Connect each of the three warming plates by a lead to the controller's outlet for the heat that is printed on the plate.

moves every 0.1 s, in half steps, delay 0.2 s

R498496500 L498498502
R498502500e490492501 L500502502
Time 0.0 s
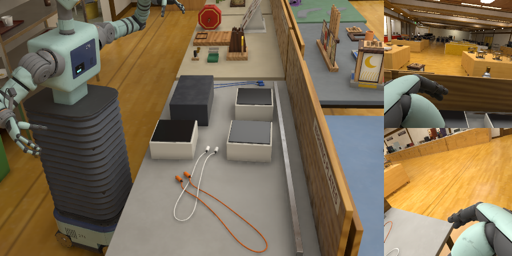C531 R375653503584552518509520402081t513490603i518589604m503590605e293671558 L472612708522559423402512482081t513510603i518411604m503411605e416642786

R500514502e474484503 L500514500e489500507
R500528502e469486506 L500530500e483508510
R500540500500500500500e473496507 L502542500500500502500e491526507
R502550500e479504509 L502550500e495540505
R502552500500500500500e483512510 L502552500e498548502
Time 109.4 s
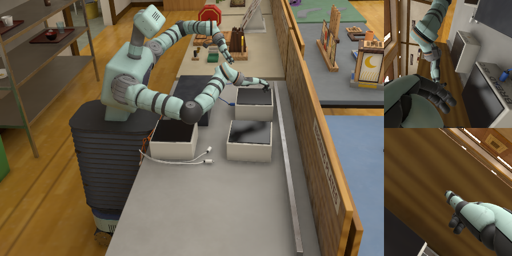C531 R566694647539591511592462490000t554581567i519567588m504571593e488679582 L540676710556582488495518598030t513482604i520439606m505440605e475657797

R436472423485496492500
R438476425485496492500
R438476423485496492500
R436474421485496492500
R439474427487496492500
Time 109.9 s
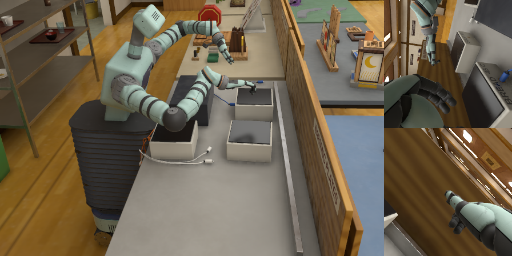C531 R549687626548588500588452499000t554581567i519567588m504571593e473674561 L540676710556582488495518598030t513482604i520439606m505440605e475657797

R441474431489496493500
R440472427489498493500e394438455
R440470425491498495500
R450474440
R465482460498500498500
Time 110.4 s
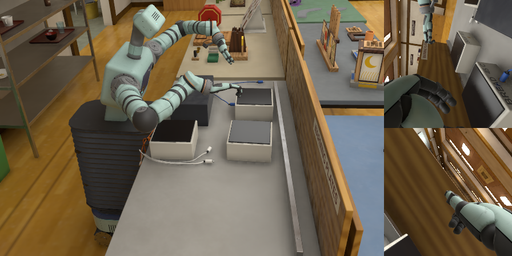C531 R533680606555583492583445509000t554581567i519567588m504571593e447661545 L540676710556582488495518598030t513482604i520439606m505440605e475657797

R481490480
hold
R500498498
hold
hold
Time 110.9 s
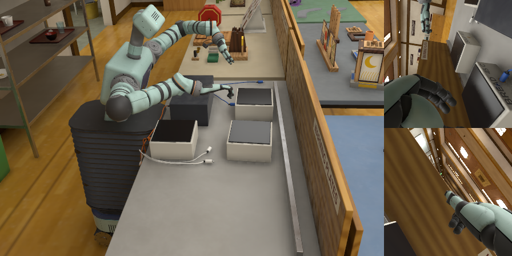C531 R525676596557582490582444511000t554581567i519567588m504571593e429649543 L540676710556582488495518598030t513482604i520439606m505440605e475657797

B503505500
B506512500
B506513500
hold
R496496500500500500500
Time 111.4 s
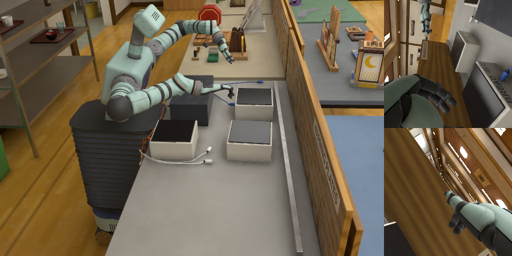C531 R526676597557582491582444510000t554581567i519567588m504571593e431649546 L541676711556582488495517598030t513482604i520439606m505440605e477657799

hold
hold
hold
hold
hold
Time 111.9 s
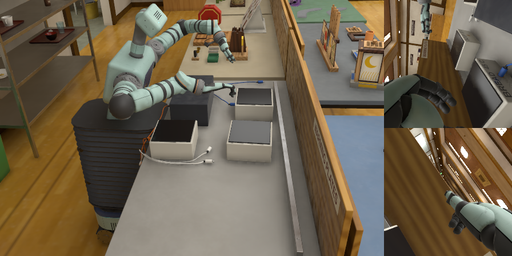C531 R527676599556582490583444510000t554581567i519567588m504571593e432649547 L542676713556582488495517598030t513482604i520439606m505440605e478657800

hold
hold
R496496499
R498498500 L500500504i500501500
L512506515500500502500t500499500
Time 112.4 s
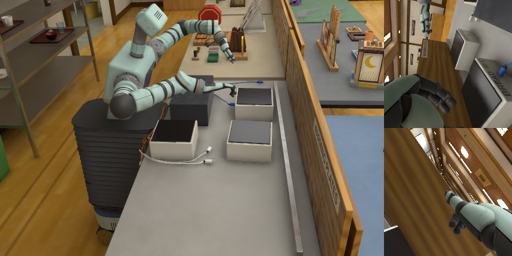C531 R528676600556582490583445510000t554581567i519567588m504571593e432649547 L543676714556582488495518598030t513482604i520439606m505440605e478657800

L523514525503500506500
L537524540505500507500
L549532552507502507500
L556538560509500507500
L558538561509500505500
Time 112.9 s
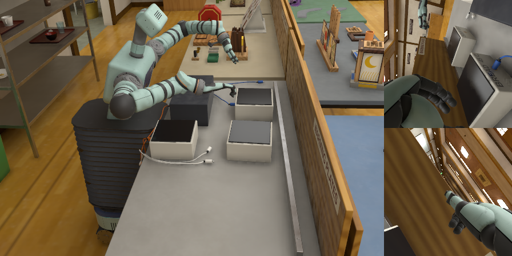C531 R528676600556582490583445510000t554581567i519567588m504571593e432650547 L548680719553584489495516599028t513481604i520440606m505440605e478659800

L556538562509500505500
L556538562507500507500
L558540563507500509500
L560540565507502511500
L562538565506502515500
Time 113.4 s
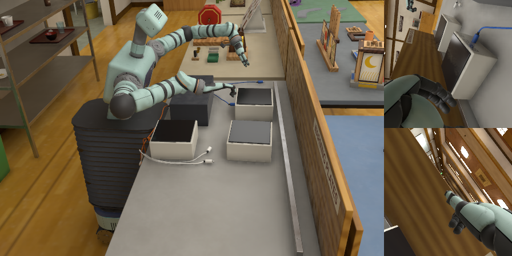C531 R528676600556582490583445510000t554581567i519567588m504571593e432649547 L564691736547588494495509600028t513481604i520440606m505440605e483666798

L560536561504502520500
L555536556503502522500
L548534548502502520500
L532530534503502512500
L516528518503500506500
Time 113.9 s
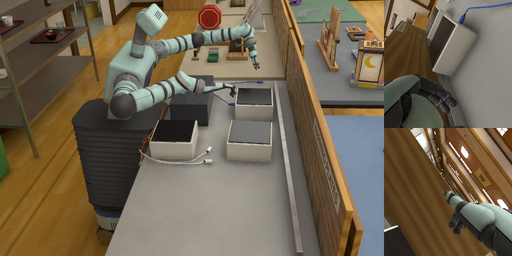C531 R528676600556582490583445510000t554581567i519567588m504571593e432649547 L581704754531595496498505600028t513481604i520440606m505440605e497672784

L505522507
L498514502
hold
L496498499502500500500
hold
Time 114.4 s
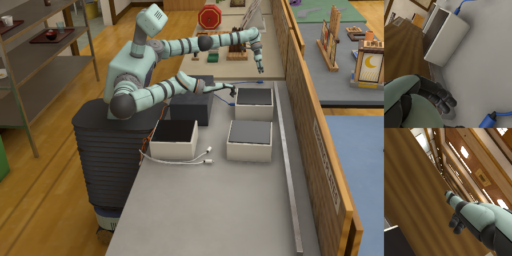C531 R528676600556582490583445510000t554581567i519567588m504571593e432649547 L586712759525597496498504600028t513481604i520440606m505440605e506671770

hold
hold
hold
L494512499500498500500
L492528499
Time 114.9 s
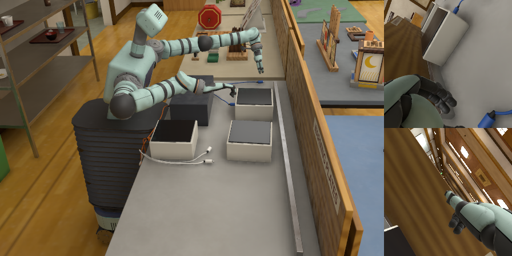C531 R528676600556582490583445510000t554581567i519567588m504571593e432649547 L586712759525597497498503600028t513481604i520440606m505440605e507671770

L492542501500496502500
R498496500 L492550501
L492548499500498500500
L494538499
L494524499
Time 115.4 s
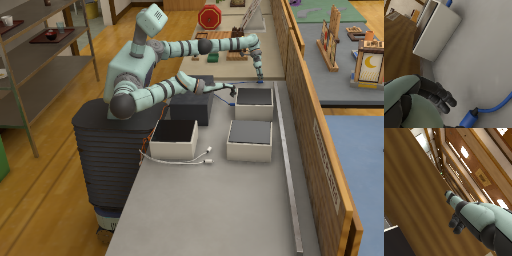C531 R528676600556582490583445510000t554581567i519567588m504571593e432649547 L586723759524597498496503600028t513481604i520440606m505440605e506676770

L494514499
L494506499
L494502499
L494500499
hold
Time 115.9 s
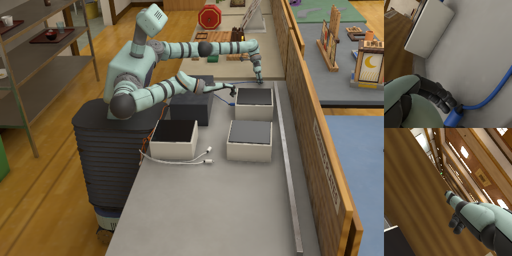C531 R528676600556582490583445510000t554581567i519567588m504571593e432649547 L585729759524597498496503600028t513481604i520440606m505440605e506680769

hold
Lt500496500i500505500m500505500
hold
Lt500496500i500506500m500505500
Lt500496500i500506500m500505500
Li500506500m500505500
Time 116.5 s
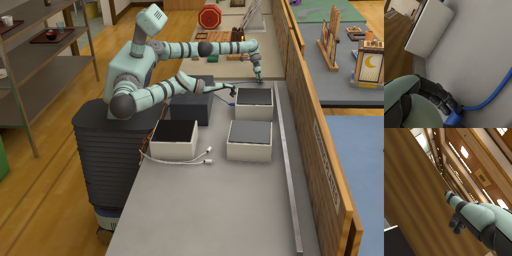C531 R528676600556582490583445510000t554581567i519567588m504571593e432649547 L585729759524597498496504600022t513478604i520443606m505444605e506680769

Lt500497500i500507499m500505500
Lt500496500i500508499m500505500
Lt500501500m500500499
Lt501492498i499504499m500504498
Lt502481494i498508497m500508496
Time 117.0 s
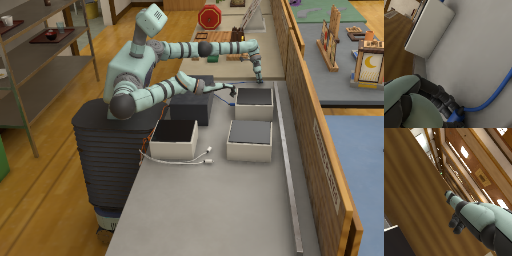C531 R528676600556582490583445510000t554581567i519567588m504571593e432649547 L585728759524597497496504600013t513475605i521450606m505450606e506680769

Lt503473489i497511495m499511495
Lt503475490
L496494500t503475490i497513495m499512495
L496484500
L496468499t502479491i498512495m500511495
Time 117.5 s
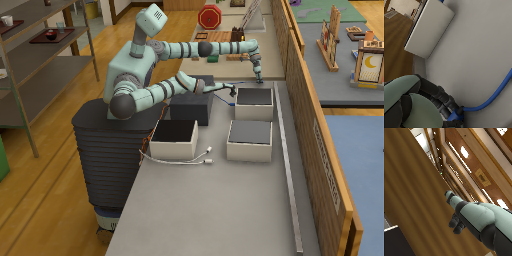C531 R528676600556582490583445510000t554581567i519567588m504571593e432649547 L585728759524597498496503600010t513473604i520450605m505450605e506680769

L494454499t501483493i499510496m500508496
L492452499
L494462499t501482494
L496474500i499509497
hold
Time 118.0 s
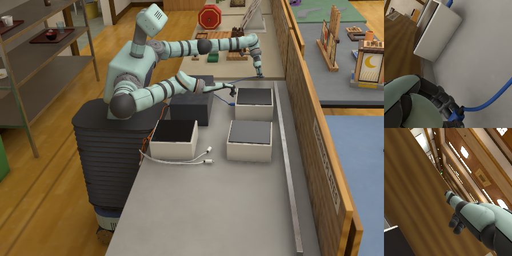C531 R528676600556582490583445510000t554581567i519567588m504571593e432649547 L585720759524597498496503600010t513474604i520451605m506451605e505677772

hold
hold
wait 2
L494496499
L492496497
hold
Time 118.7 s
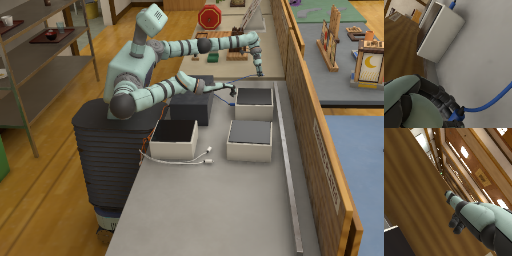C531 R528676600556582490583445510000t554581567i519567588m504571593e432649547 L585718759524597498496503600010t513474604i521451605m506451605e505675772

hold
hold
L489490491500500498500
L481482480499502494500t502481493
L470474465501504488500t503480492m498509496
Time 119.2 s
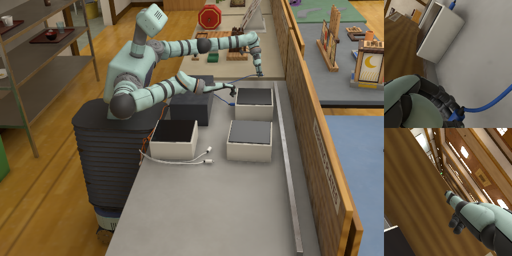C531 R528676600556582490583445510000t554581567i519567588m504571593e432649547 L585718759524597498496503600010t513474604i521451605m506451605e504676773

L459468449500506486500
L450470438500508484500t503478491i497511496m499510495
L445474430502510482500t503476490i497512495m500511495
L444480426502510482500t503475489i497513494m500512494
L447482428500510482500e477496523
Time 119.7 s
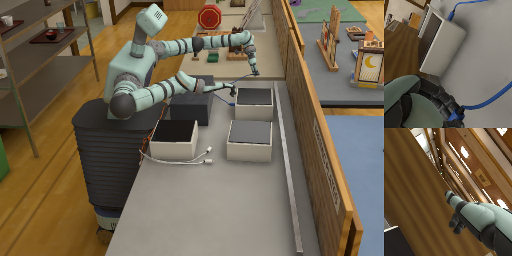C531 R528676600556582490583445510000t554581567i519567588m504571593e432649547 L577711748534594498500502600010t513473604i521451606m505451605e494677787

L449482432498508484500i497513495e484492516
L454480439499508488500
L466482454499506492500
L478486470t502478491i498512495m497511495
L488492487t501481493i498511496m497510496
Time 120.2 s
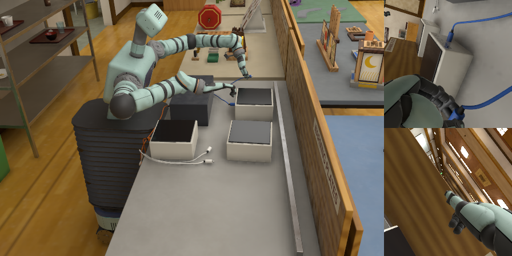C531 R528676600556582490583445510000t554581567i519567588m504571593e432649547 L564707729549587496508500600010t514473604i520450606m507451605e487675794

L496496497t501483494i499510497m498509497
Lm500508497
hold
hold
hold
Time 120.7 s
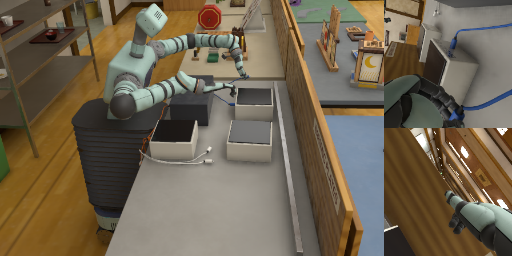C531 R528676600556582490583445510000t554581567i519567588m504571593e432649547 L561705725550587495509500600010t514473604i521450606m505451605e487675795

L500496502
hold
hold
hold
B498501500
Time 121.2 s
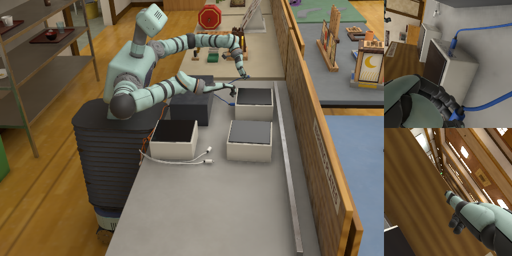C531 R528676600556582490583445510000t554581567i519567588m504571593e432649547 L561705725550587495509501600010t514474604i521451606m505451605e487675795

B492505500
B483511500
B473517500
B465522500
B458526500
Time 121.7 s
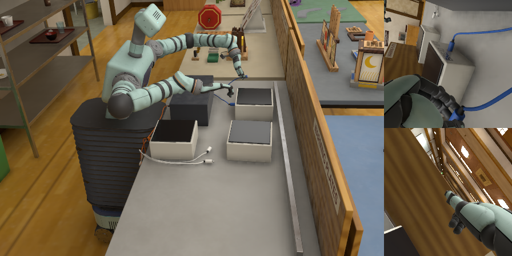C531 R524677603556582491583445510000t554581567i519567588m504571593e428649550 L557706728549587495509500600010t514474604i521451606m505451605e483675797

L498498502 B452529500
B448532500
B446534500
B445535500
B445535500
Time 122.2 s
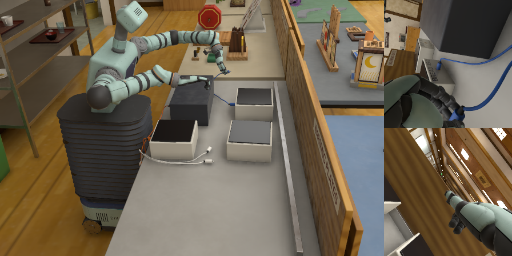C531 R500676622556582490583445510000t554581567i519567588m504571593e406649568 L533705748550587495509500600010t514474604i521451606m505451605e461675815

B447533499
B451530499
B456527500
B462524500
B469519500
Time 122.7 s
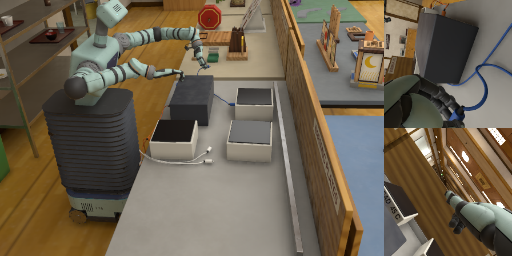C531 R473676644556582490583445510000t554581567i519567588m504571593e379650589 L506705769550587495509501600010t514474604i521451606m505451605e435675837

B478514500
B487508500
hold
hold
hold
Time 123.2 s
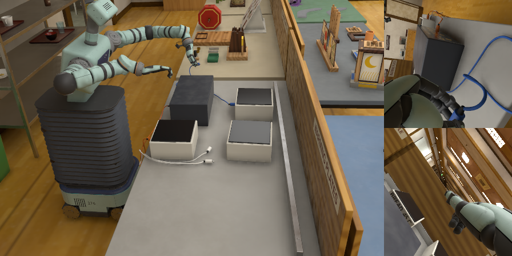C531 R461676654556582490583445510000t554581567i519567588m504571593e366650601 L495705779550587495509501600010t514474604i521451606m505451605e421675848

hold
hold
hold
hold
hold
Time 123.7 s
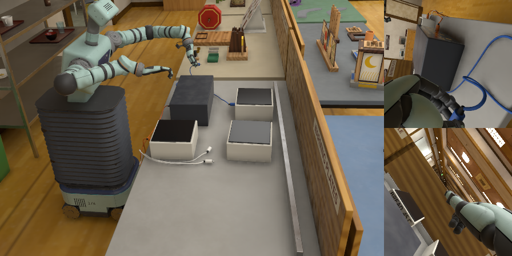C531 R461676653556582490583445510000t554581567i519567588m504571593e365649601 L495705779550587495509501600010t514474604i521451606m505451605e421675848

R507500511502500502500 L491498489
R517502526504502503500 L479498478
R533506540509502505500 L463500460498502500500
R545512555513504508500 L448502442496504502500
R553514566513504510500 L443504435496504502500t501481493i497511496m499509496
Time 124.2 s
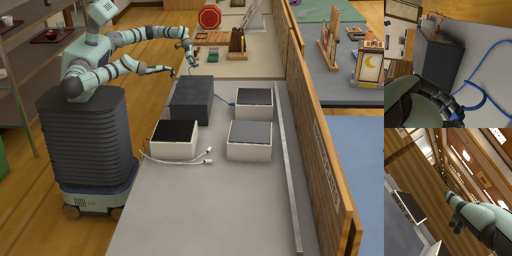C531 R464677657554583492584446508000t554581567i519567588m504571593e371653601 L492705775550587495509501600010t514474604i521451606m505451605e421675848

R557514571513504510500 L443502433494506501500t501478492i497512495m499510495
R555514572515504508500 L439502429492506501500t501480492i497511495m500509495
R553514570515504508500 L434504428492506503500t502481493i497510496
R555514570515504508500e578524561 L437502429495506505500t502478492i497511496m500510495
R557514571515504508500 L441502433497504506500t503476490i497512495m499511494
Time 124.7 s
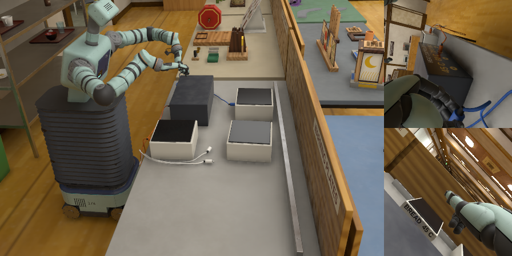C531 R480682676546589502589454498000t554581567i519567588m504571593e399668610 L477707756548587489513506599010t513474604i521451606m506451605e423677846

R557514569515504508500 L443502433497502508500t503475489i497513494
R555512566515504508500 L443502433502502512500
R555512566517504508500 L441502429508500515500i498513495
R557516567517504508500 L443502429510498515500
R557514565517506506500 L456506437512498513500
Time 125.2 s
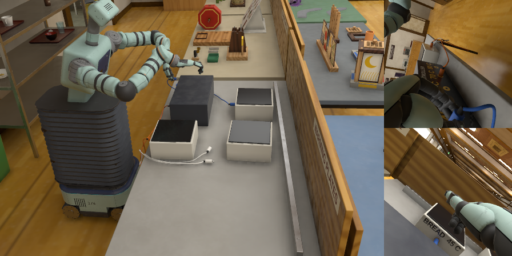C531 R496687696537592513593465489000t554581567i519567588m504571593e418673628 L461709737540591487515507599010t513473604i519451605m507451605e431680837

R554514564515506506500 L472512453511500511500t502478491i497512495m497510495
R550516560513504504500 L495516472t502477491m497511495
R545518553512502502500 L512520486502500502500t502483494i498510496m498509496
R529524535508502501500e511506543 L513518494
R514526514504502499500 L510510499
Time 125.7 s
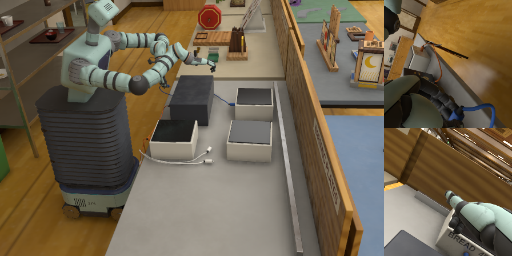C531 R511692714530592524595474481000t554581567i519567588m504571593e429676649 L453713724532595496514500599010t513473604i520450606m505451605e441680821

R504520503 Lt502482494
R500516498 L500498498
R498508498
hold
hold
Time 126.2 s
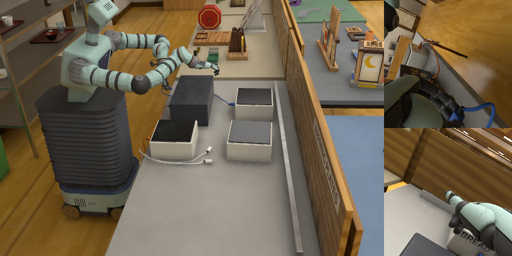C531 R514699718530592526595475479000t554581567i519567588m504571593e430678655 L456715724532595496514499599010t513474604i521451605m505452605e441682820

R498496498
R498498498 Lt502479492
R498506496500498500500 L502500498t502478491i497511496m500509496
R499514496 L509504495498498500500
R499522496500498500500 L515508494498498498500t502478491
R498528498 L519510494499498496500m499510495
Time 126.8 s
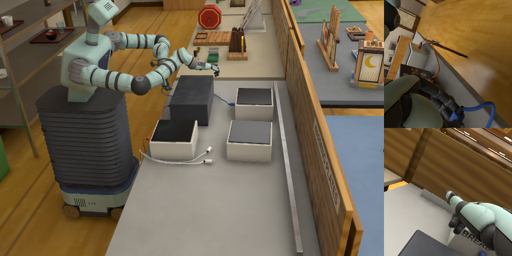C531 R514701718529592526595475480000t554581567i519567588m504571593e430679655 L456716723532595496514500599010t513473604i520451606m505451605e441682820

R496528499500498500500 L519512494t502479492i498512495
R496522499 L519510494499500496500
R496516499 L515506494
R496510501 L512504497
L508502497
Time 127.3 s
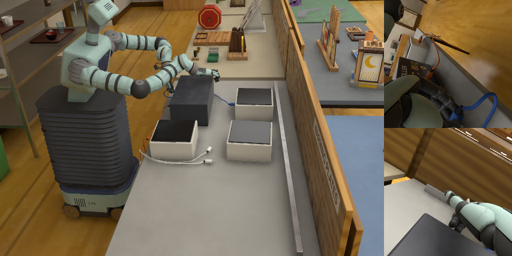C531 R514708717529592527595476481000t554581567i519567588m504571593e429683654 L462719722534594495513500599010t513473604i520451606m505451605e441685818

L508498499
L508496499
L506496499
L504496498
L504498499t502477491m499511495
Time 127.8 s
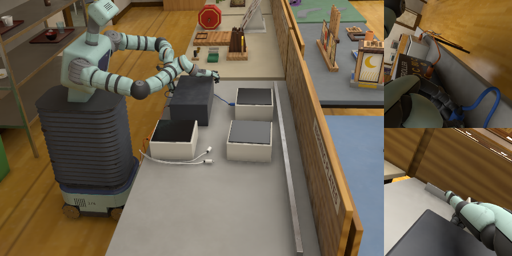C531 R514709717529592527595476481000t554581567i519567588m504571593e429684654 L465720721534594495513500599010t513473604i520451606m505451605e441686817

Lt502474489i498514495m499512494
Lt502472487i497515494m499514493
Lt503471486i497516493m500514492
hold
hold
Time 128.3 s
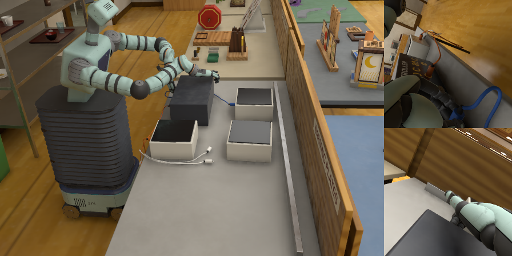C531 R514709717529592527595475481000t554581567i519567588m504571593e429684654 L466720721534594495513500599009t513472604i520450606m504451605e441686817

hold
hold
R498498500
hold
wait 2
L496496501
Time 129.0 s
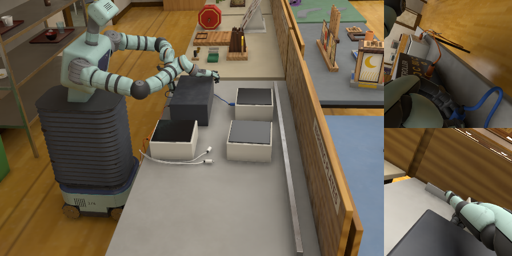C531 R514709718529592527595476481000t554581567i519567588m504571593e429684654 L466720721534594495512500599009t514473604i521451605m508451605e441686817

L492496501500498500500
L490496501500496498500t502473488i496513495m496513494
L492496501500496498500t502479491i497510496m496511495
L498496500500498498500
L502498500m499510495
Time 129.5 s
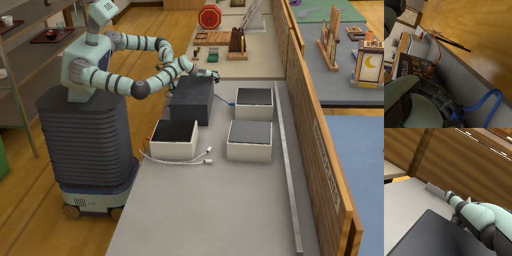C531 R514710718529592527595476481000t554581567i519567588m504571593e429684654 L465720721535594496511500599009t513473604i521451606m506451605e441686817

L504498499i497512496
L506498497
L506496499t502478491i497513495m499511495
L506498501t502475490i497515494m499513494
L506498501t502473488i497516493m499514493
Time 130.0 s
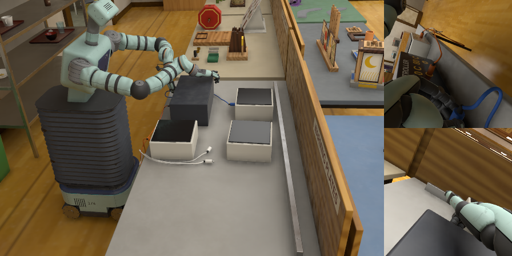C531 R514709718529592527595475481000t554581567i519567588m504571593e429684654 L466720721535593496510501599009t514472604i520450606m506451605e441686817

Lt502472486m499515492
Li497517492
hold
L502500502500500498500t503468483i496519491m498517490
R494496501 L502502502499502490500t504462477i495522489m498521488
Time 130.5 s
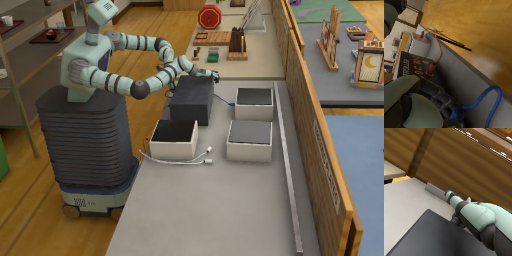C531 R514709718529592527595475481000t554581567i519567588m504571593e429684654 L466720721535593496510501599009t514472604i520450606m506451605e441686817

R488496502 L502502502498506482500t505461475m498521487
R486498502 L506500501498508486500i491519490
R488498500 L512500500499508494500i492521489
R488498500 L516500502500508498500
R488498502 L518498502500508500500
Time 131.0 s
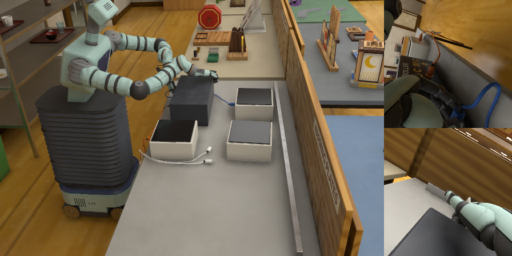C531 R512709718529592527595475481000t554581567i519569588m504571593e429685654 L467720721543590493515501599008t514471604i523451606m505451605e440688818

R488498502i500495499 L518498502t503463477i493524488
Ri500492499m500497500 L516498502502502498500
Ri500490498m500495499 Lt502463476
R492498503i499487497
R502498502i499486497m499493498 L502498502500496498500
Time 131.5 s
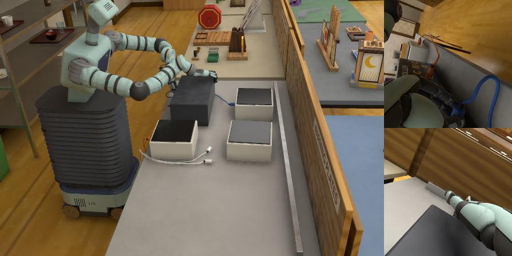C531 R511709718529592527595476481000t554581567i520576589m504575594e428685653 L469720721542590490521501598008t518470603i522448606m505451605e440687818

R510498501i499485496m499492498 L496498502500492498500
R506496501i499486496 L494498503
Lt502471484i495520492m500517491
R494496501m500501501 Lt501489496i498507498m500506497
Ri500493498m501503501 Lt501500500i500499500m500499500
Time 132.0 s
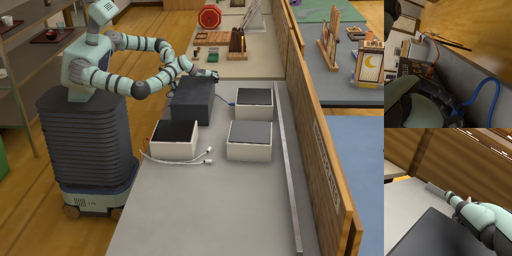C531 R514709718528592527595476481000t554581567i519566587m504568592e429684654 L468720721543590491518501598008t516470603i522448606m504450605e440687818

Lt501501500i499499500
Ri500493499 Lt501502500i500499500m500499500
Ri500494499m500501500 Lt500502500i500499500m500499500
Lt499505500i500495499m500495500
Ri499495499 Lt497509500i499492498m501491499
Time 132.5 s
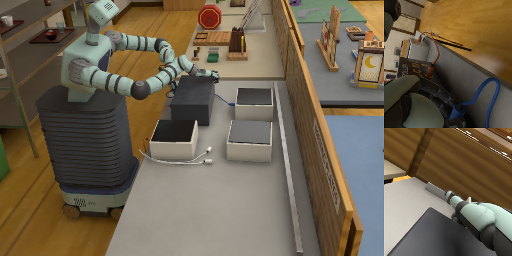C531 R513709718529592527595476481000t554581567i520565587m504570593e429684654 L468720721543590492518501598013t517472603i522445607m504448606e440687818

Ri499496499 Lt497508501i498494499m501490499
Lt497505501i498498500m501496500
Ri500497499 L498494498
Ri500498500 L496484499
L494470501t499500500m500501500
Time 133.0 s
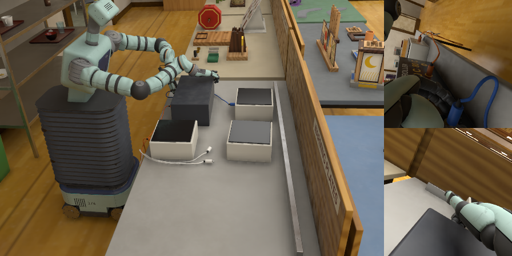C531 R513709718529592527595476481000t554581567i519565587m504571593e429685654 L469720722543590492518501598030t514481604i520439606m505438605e440687818

Ri500499500 L495462505
L497462508
Ri499500500 L500462512
R498498498 L500466514
Ri500501500 L497480508
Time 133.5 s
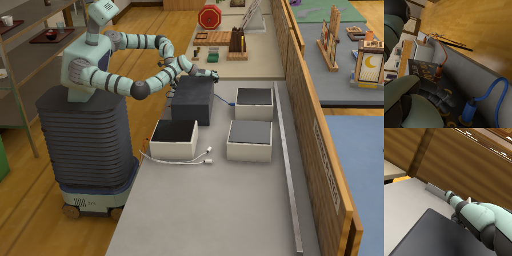C531 R513709718529592527595476481000t554581567i520565588m504571593e429685654 L468713723543590492518501598029t513481604i520440606m505439605e441683819

Ri500501500 L498492502
hold
Ri500501500
L498500498500500502500i500501500
L495506493500496514500t500495499i500504499m500503499
